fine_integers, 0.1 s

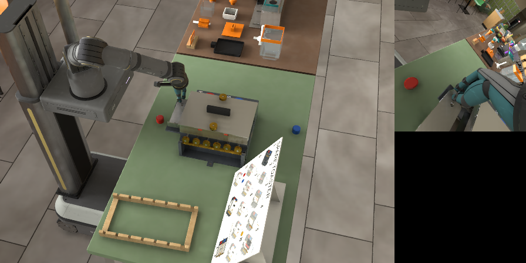R 419 69 121, 4 -20 -98, -8 98 -20, 0, tips 13 33 104, 19 44 105, 4 43 105. Base. Camera 867 -1144 1458, -19 61 -77, 96 27 -3
41899,6880,12078,-1285,30953,-3082,0,1314,3258,10390,1891,4372,10541,368,4286,10505,0,0,0

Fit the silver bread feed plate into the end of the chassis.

41970,6909,11752,-1026,30988,-3391,0,1377,4985,9635,1743,3542,10207,401,3623,10148,13,-9,-1
